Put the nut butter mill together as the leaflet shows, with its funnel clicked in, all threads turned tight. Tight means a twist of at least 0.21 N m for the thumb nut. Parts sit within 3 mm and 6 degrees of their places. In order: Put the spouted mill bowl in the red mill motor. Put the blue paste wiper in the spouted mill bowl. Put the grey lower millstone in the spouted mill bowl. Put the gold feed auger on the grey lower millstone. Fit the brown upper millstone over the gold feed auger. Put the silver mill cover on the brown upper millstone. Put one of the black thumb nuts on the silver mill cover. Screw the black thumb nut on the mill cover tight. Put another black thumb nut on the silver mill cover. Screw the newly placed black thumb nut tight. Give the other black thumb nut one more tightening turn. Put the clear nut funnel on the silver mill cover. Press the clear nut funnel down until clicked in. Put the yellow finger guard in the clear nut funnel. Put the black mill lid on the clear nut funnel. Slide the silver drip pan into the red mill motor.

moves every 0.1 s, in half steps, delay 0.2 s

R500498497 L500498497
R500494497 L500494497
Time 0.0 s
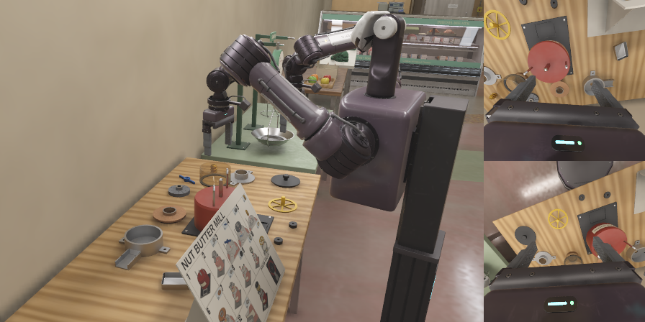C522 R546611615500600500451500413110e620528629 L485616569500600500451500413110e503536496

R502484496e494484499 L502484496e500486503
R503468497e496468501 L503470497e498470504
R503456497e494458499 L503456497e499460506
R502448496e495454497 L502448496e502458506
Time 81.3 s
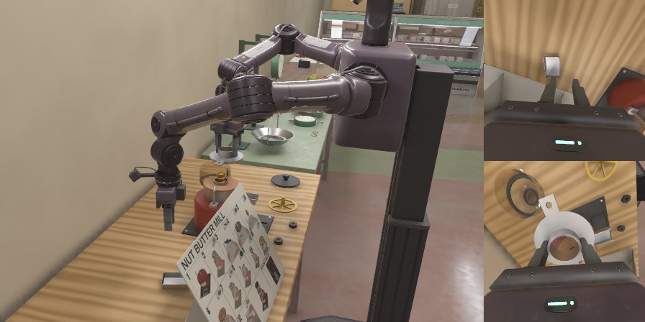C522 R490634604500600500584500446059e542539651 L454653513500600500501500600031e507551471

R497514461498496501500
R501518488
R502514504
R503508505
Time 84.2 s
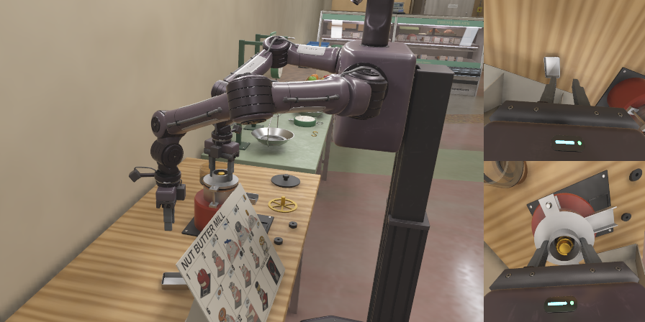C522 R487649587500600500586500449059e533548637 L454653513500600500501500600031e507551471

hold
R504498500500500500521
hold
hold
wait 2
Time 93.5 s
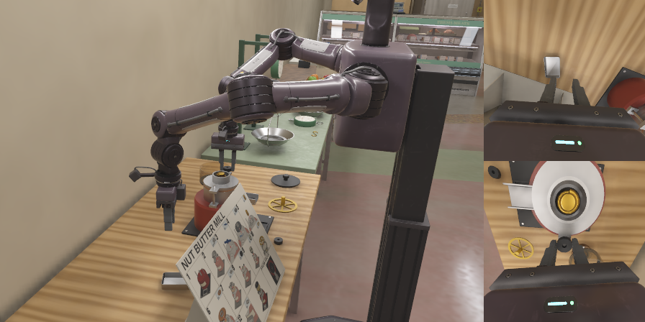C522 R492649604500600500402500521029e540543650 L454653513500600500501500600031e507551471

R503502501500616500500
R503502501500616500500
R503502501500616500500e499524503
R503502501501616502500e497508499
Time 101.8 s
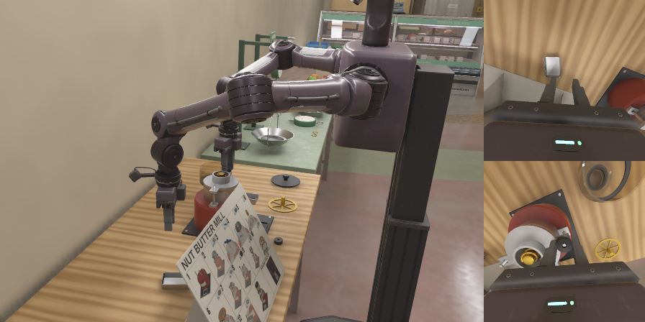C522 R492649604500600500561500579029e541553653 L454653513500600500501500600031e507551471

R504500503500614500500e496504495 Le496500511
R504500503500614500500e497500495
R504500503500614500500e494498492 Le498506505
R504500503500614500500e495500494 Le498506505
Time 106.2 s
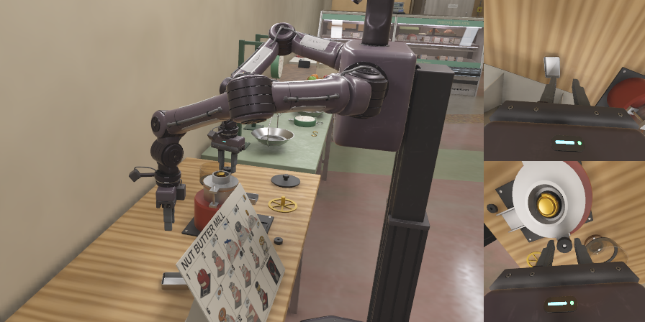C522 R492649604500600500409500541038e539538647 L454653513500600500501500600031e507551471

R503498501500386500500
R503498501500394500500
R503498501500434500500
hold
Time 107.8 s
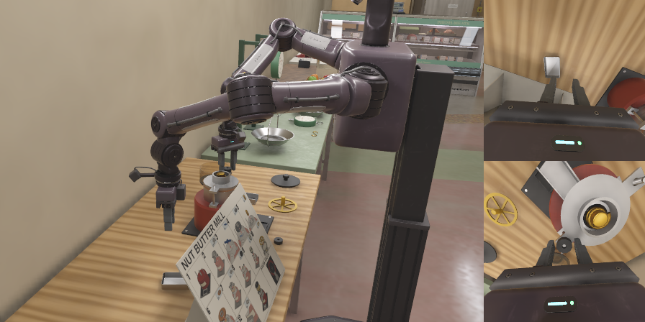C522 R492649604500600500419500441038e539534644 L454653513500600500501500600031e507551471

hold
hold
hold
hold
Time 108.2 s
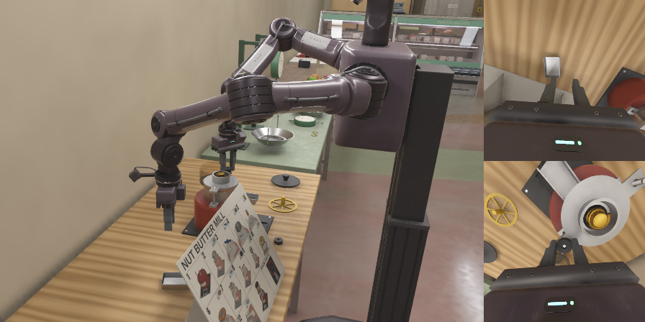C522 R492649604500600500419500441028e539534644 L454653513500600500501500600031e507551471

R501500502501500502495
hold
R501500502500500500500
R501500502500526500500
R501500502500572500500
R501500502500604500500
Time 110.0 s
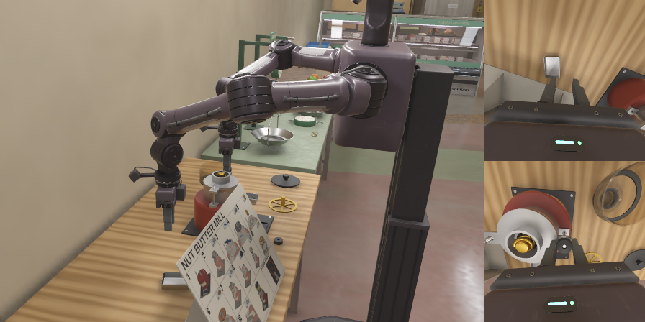C522 R492649605500600500523500597028e541553653 L454653513500600500501500600031e507551470

R506500499500614500500e496502497
R505500497499614498500e496504495
R505500497500612500500e495498494
R505500497498612501500e498504496 Le495498509
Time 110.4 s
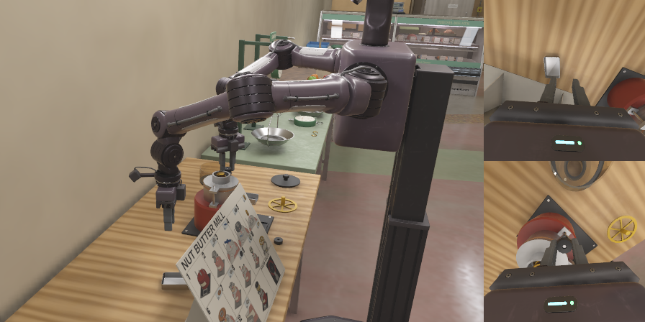C522 R492650605500600500589500546028e541552653 L454653513500600500501500600031e507551471

R505500497498614501500
R504500498500614500500e498510496
R504500498500614500500e494492492
R503500496500614500500e494494492
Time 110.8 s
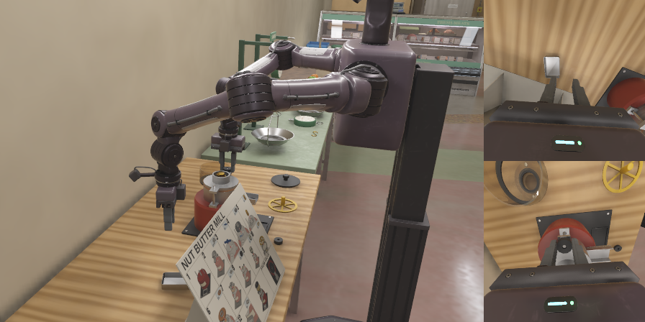C522 R492650605500600500592500462028e541554653 L454653513500600500501500600031e507550471

R501500497498614501500e497496493 Le496502506
R501500497498614501500
R502500499500614500500e500522500
R502500499500588500500
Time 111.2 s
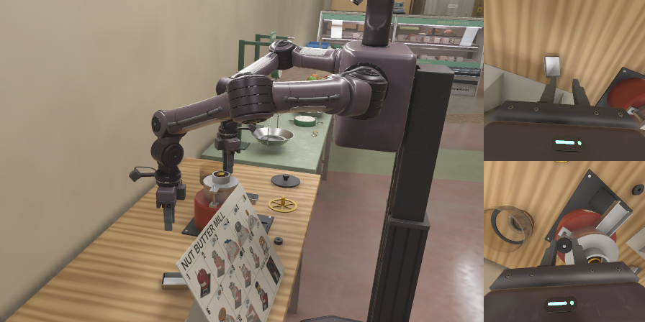C522 R492650605500600500530500405028e541553653 L454653513500600500501500600031e507551471

R502500499500542500500
hold
hold
R502500499500498500510
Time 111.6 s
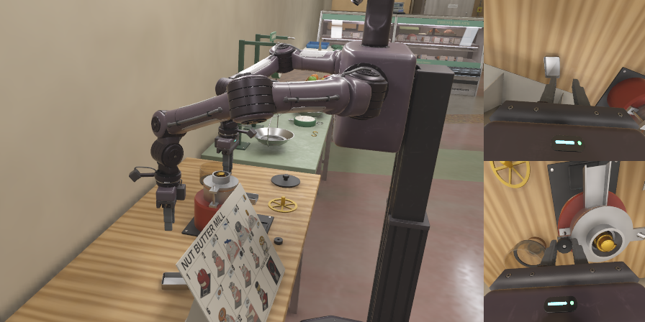C522 R492650604500600500470500404028e541556654 L454653513500600500501500600031e507551471

hold
hold
hold
R503498501500492500500
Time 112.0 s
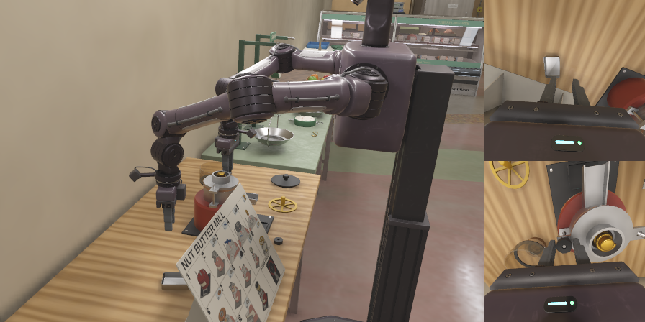C522 R492650604500600500469500405038e541556653 L454653513500600500501500600031e507551471

R504498503500452500500
R504498503499408503500e493478494
R503498501498390501500 Le495500509
R503498501500388500500e492470488
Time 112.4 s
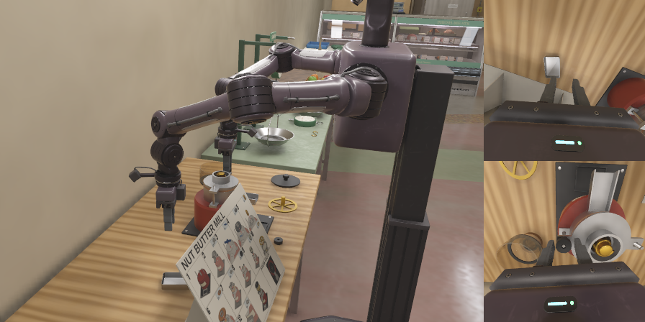C522 R492650604500600500495500400038e541555653 L454653513500600500501500600031e507551471

R504500503500386500500
R501496502500386500500
R504500500500386500500e494470483
R503498501498386501500
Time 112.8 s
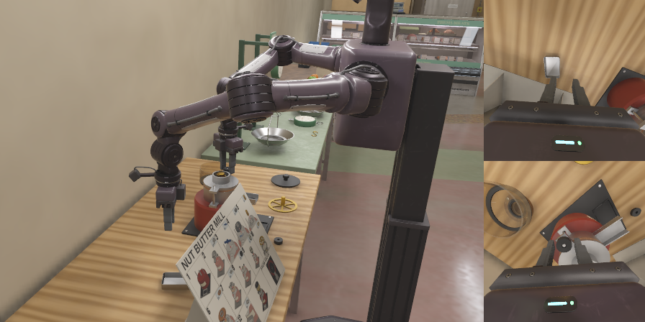C522 R492650604500600500572500431038e540549652 L454653513500600500501500600031e507551471

R504498503500386500500
R503498501501386502500
R503500501500386500500
R503498501500388500500
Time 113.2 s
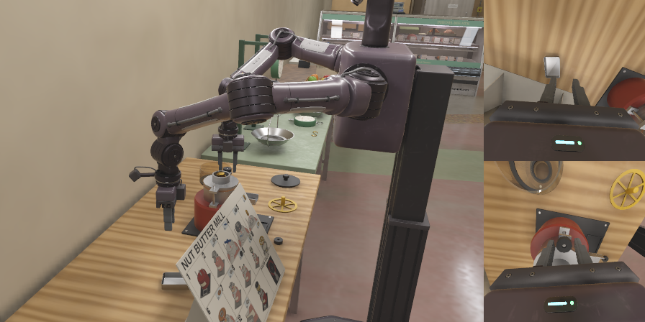C522 R492650604501600500599499511038e539542648 L454653513500600500501500600031e507551470

R501498502498388501500e497494495
R503498501498386501500e498506501
R504500503500386500500e497506499
R504500503500386500500e496506497
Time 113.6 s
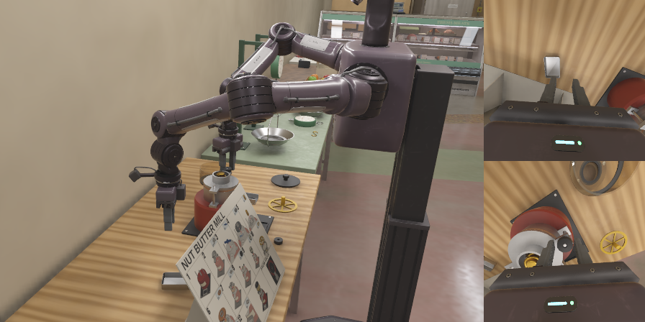C522 R492650604500600500565500576038e539538646 L454653513500600500501500600031e507551471

R503498501500386500500e496508497
R503498501500386500500e498502496
R503498501498386501500e498502496
R503498501498386501500e497500495
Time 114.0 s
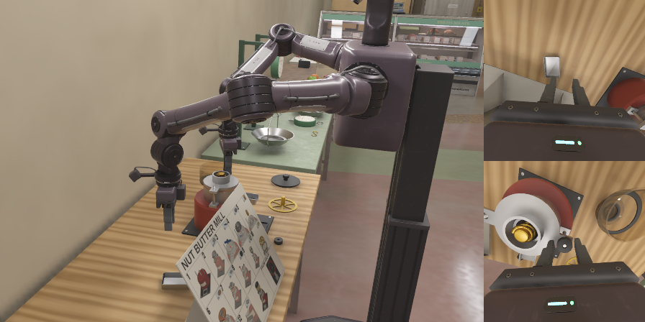C522 R492650604500600500473500596038e539539646 L454653513500600500501500600031e507551471

R503498501500386500500e497498493
R503500501500386500500e496506497
R503500501500386500500e497506499
R504500503500386500500e497500495
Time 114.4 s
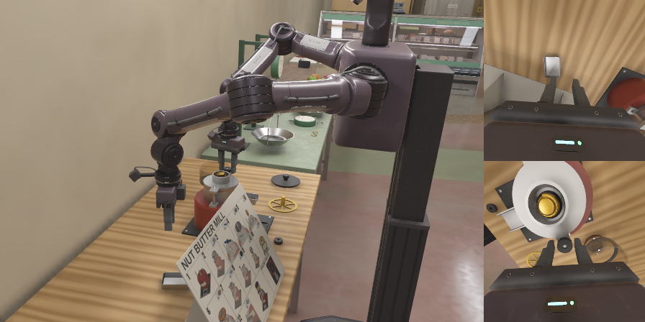C522 R492650604500600500409500541038e539538646 L454653513500600500501500600031e507551471

R503498501500386500500
R503498501500394500500
R503496501500436500500
R503498501500478500500
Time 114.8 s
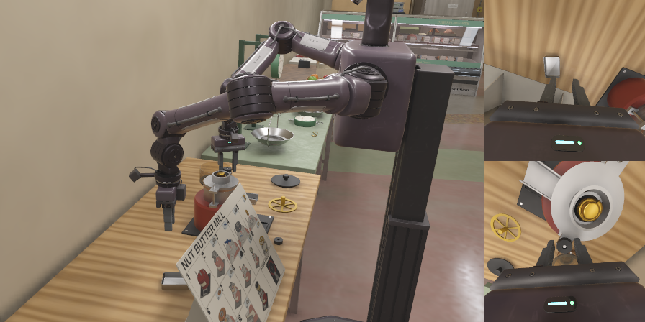C522 R492650604500600500406500466038e539537645 L454653513500600500501500600031e507551471

hold
hold
hold
hold
R504498500498500501486
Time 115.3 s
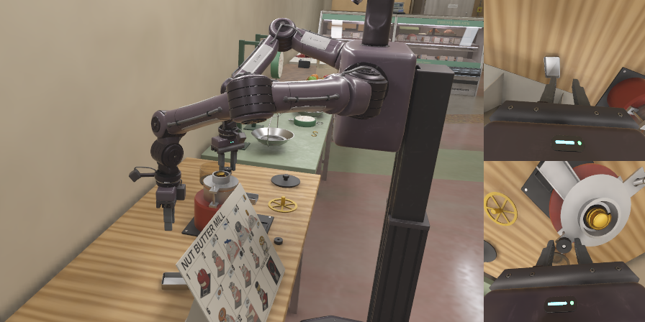C522 R492650604500600501420500441038e538534643 L454653513500600500501500600031e507551471

hold
R503500501500500500500
hold
hold
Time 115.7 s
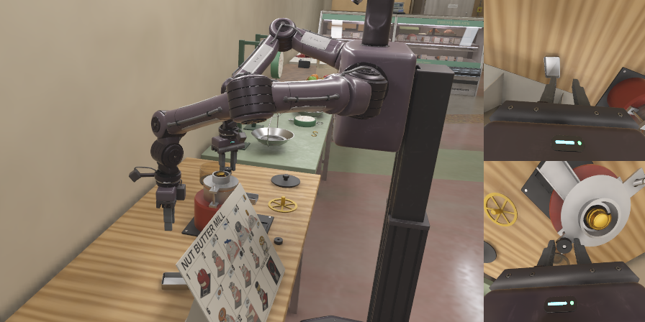C522 R492650604500600500420500441029e539534644 L454653513500600500501500600031e507551471

hold
R503500501500500500496
hold
R503500501500526500500
R503500501500572500500
R503500501500604500500
R503500501500614500500
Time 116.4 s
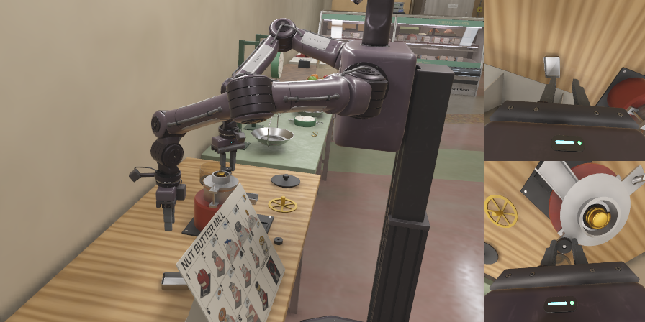C522 R492650604500600500415500447027e539535644 L454653513500600500501500600031e507551471

R504500503500614500500
R504500503500614500500
R504500503500614500500
R504500503500614500500
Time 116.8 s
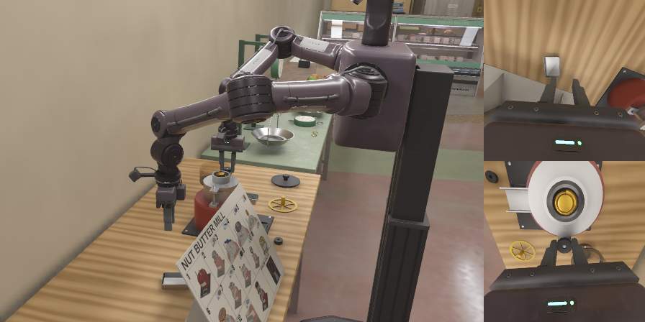C522 R492650604500600500404500527027e539542648 L454653513500600500501500600031e507551471

R505500502500614500500
R505500502500614500500e501524506
R505500502500614500500
R505500502500614500500e500516500 Le496502511
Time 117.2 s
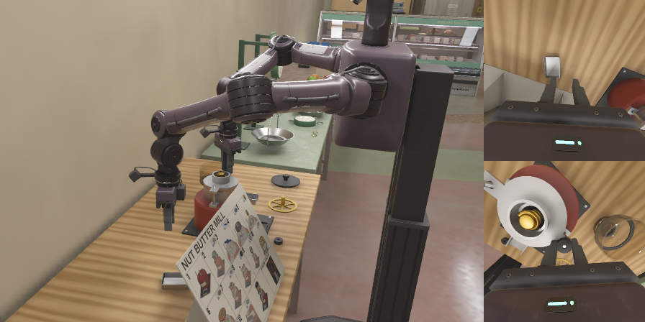C522 R492650604500600500458500591027e540549652 L454653513500600500501500600031e507551471

R506500499500614500500e499512498
R506500499500614500500
R506500499500614500500e496504497
R506500499500614500500e495490494
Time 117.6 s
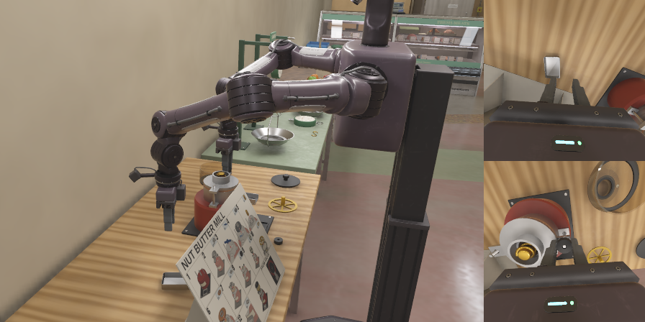C522 R492650605500600500543500590027e541553653 L454653513500600500501500600031e507551471

R506500499500612500500e497498495
R505500497500614500500e496502495
R505500497500614500500e497506495
R504500498500612500500e495500494
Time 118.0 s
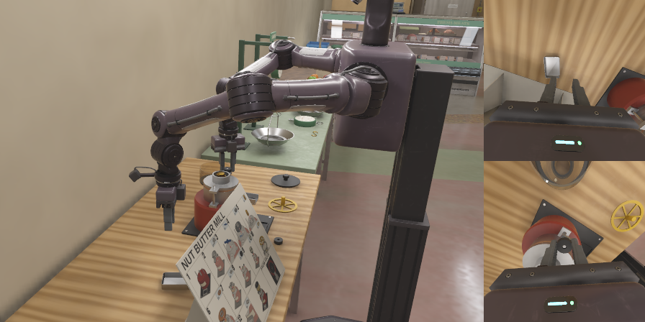C522 R492650605500600500597500526027e541553653 L454653513500600500501500600031e507550471

R504500498498614501500e497504495 Le497502508
R504500498498614501500e497502495 Le496502511
R504500498498614501500e497502495 Le497502508
R504500498498614501500e497500495 Le496502506
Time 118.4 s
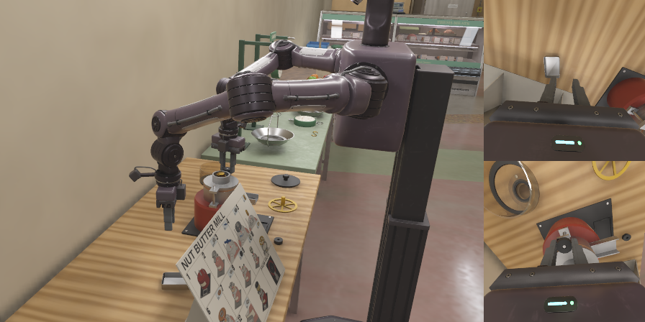C522 R492650605500600500582500442027e541553653 L454653513500600500501500600031e507550471

R502500499498614501500
R502500499500614500500e499520498
R502500499500588500500
R502500499500542500500
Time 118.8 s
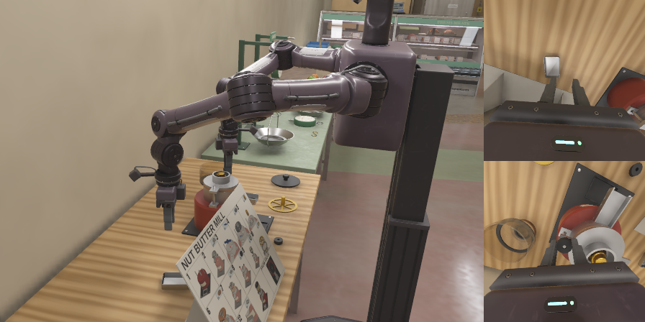C522 R492650604500600500509500400027e541554653 L454653513500600500501500600031e507550471

hold
hold
R502500499498498501519
hold
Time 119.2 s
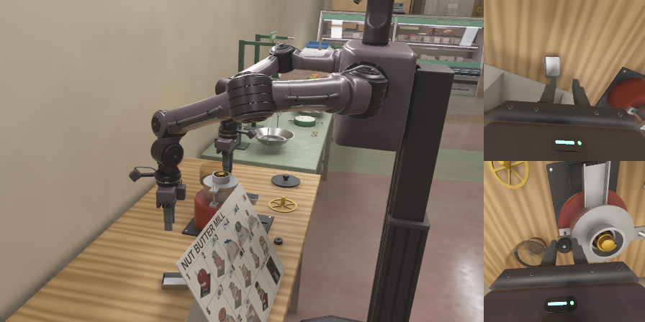C522 R492650604500600500469500405027e541556653 L454653513500600500501500600031e507551471

hold
hold
hold
hold
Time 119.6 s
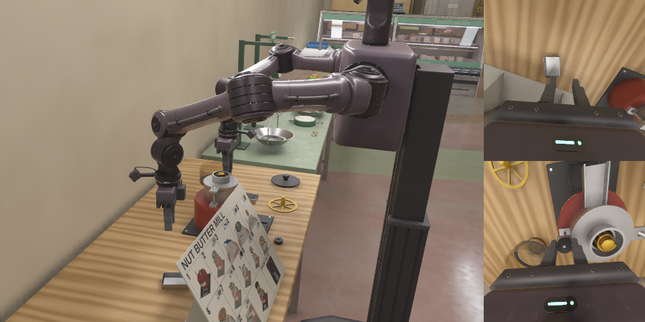C522 R492650604500600500469500405027e541556654 L454653513500600500501500600031e507551471

hold
hold
R503462501e498466496 Le496502506
R505432497500494500500e498434496
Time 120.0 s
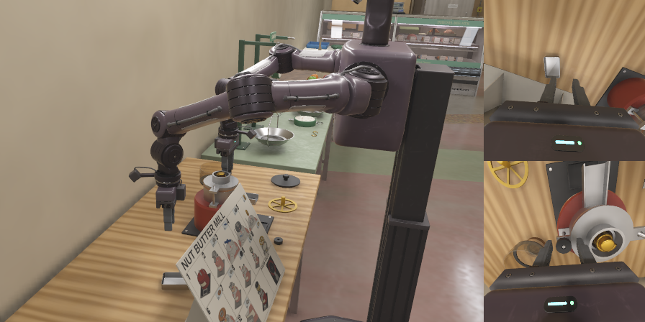C522 R492650604500600500469500405046e541556654 L454653513500600500501500600031e507551471

R516444488500470500500e498434490 Le499506507
R528472476500444500500e495460485
R534492469502432499500e495478485
R533502467500428500500
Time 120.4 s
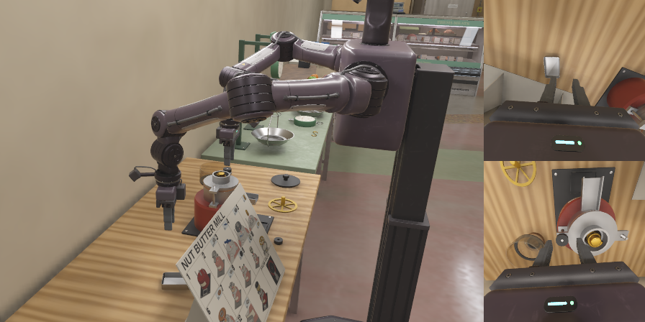C522 R494640602500600500485500401046e542545653 L454653513500600500501500600031e507551471

R534510469500426500500
R534510469500428500500
R536512468500428500500
R536512468498428501500e490490478
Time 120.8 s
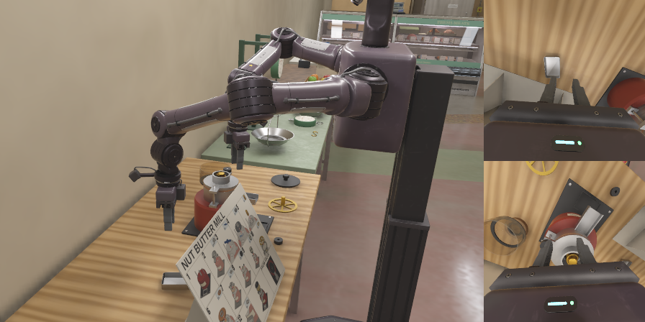C522 R500641595500600500533500406046e541542650 L454653513500600500501500600031e507552470

R536512468500428500500e489498481
R535512466500428500500e487504477
R536514468500428500500e487500473
R534514469500428500500e488496475
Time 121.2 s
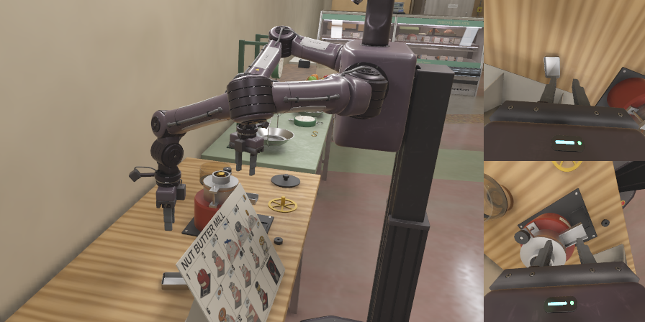C522 R509644587500600500582500443046e539541646 L454653513500600500501500600031e507551471

R533516467500428500500e487494468
R536520468500428500500
R536524468500428500500
R535528466498428501500
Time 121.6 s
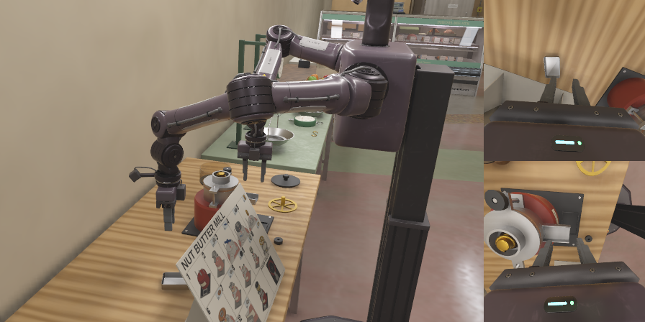C522 R516648579500600500600500495046e536540640 L454653513500600500501500600031e507551471

R536534468498426501500
R534538469500428500500e485508450
R534544469500428500500e485512445
R533550467500428500500e487516444
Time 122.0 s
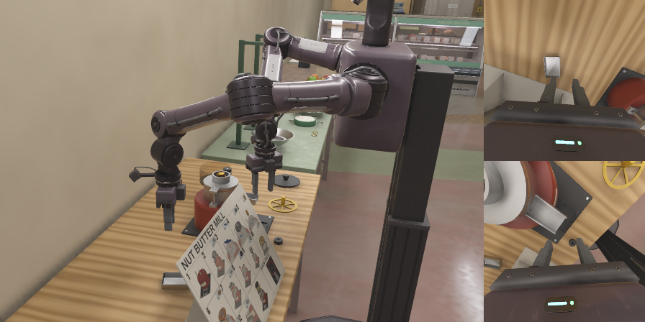C522 R523655572500600500587500549046e533541632 L454653513500600500501500600031e507551471

R535558466500428500500e488546455
R536562468500428500500e492578477 Le496504506
R534566469498428501500e496590486 Le496504506
R532566469498430501500e502588486
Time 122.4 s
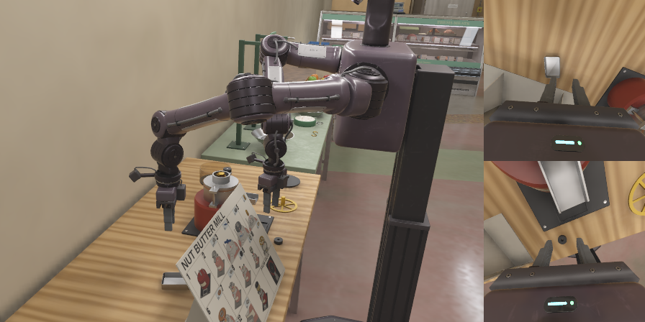C522 R530667564500600501548499588046e530546620 L454653512500600500501500600031e507551471

R527562476500446500500e507582488
R517556485500464500500e511572495
R510534493500482500500e508542498
hold
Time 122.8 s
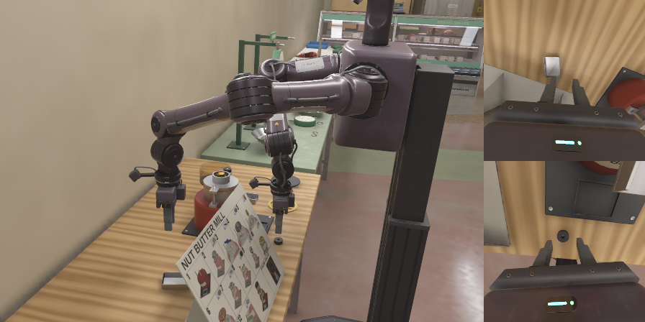C522 R536682558501600500504500600046e530566617 L454653513500600500501500600031e507551471

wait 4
R501498502
hold
hold
hold
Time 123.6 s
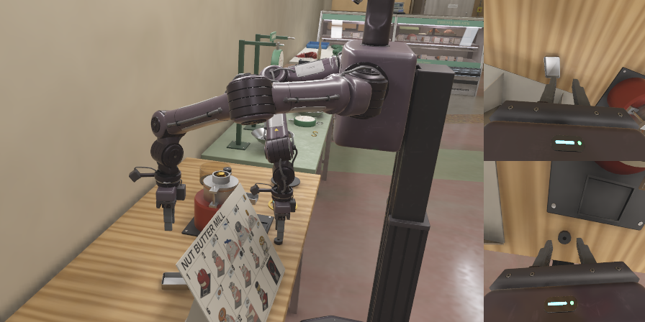C522 R536684557501600500500500600046e531571617 L454653513500600500501500600031e507551471

R501518502e506524504
R501536502e512544507
R504538503e512542503
R503530501499500503500e511532504
R503516501e508522503
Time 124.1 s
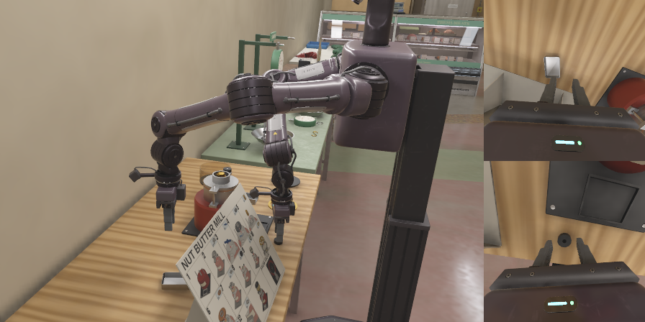C522 R536688558501600500500500600046e532576618 L454653513500600500501500600031e507552471

R503504501e503506501
hold
hold
R503498501500500500460
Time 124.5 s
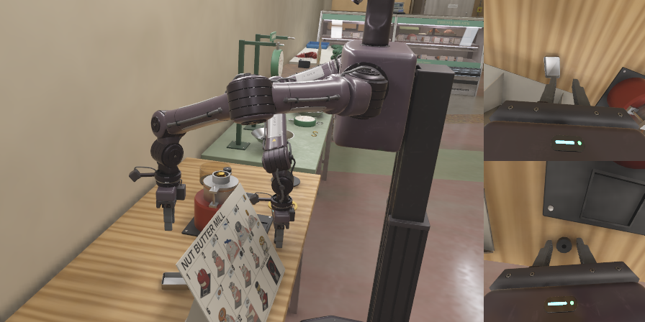C522 R536693558500600500500500600046e534580618 L454653513500600500501500600031e507551471

R503498501500500500460
R503498501500500500460
hold
R503500501500500500465
hold
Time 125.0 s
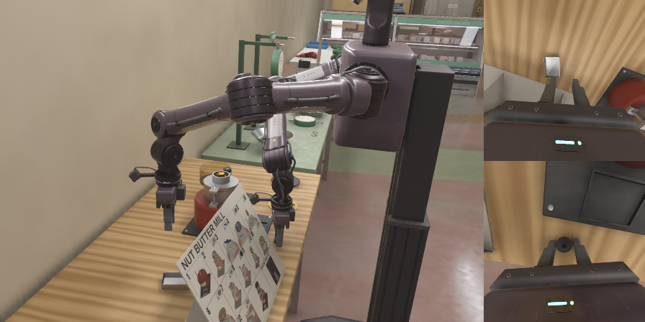C522 R536693558500600500500500600029e534580618 L454653513500600500501500600031e507551471

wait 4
R498468501500496500500
R495434503500492500500
R480408505500478500500
R467396509500462500500
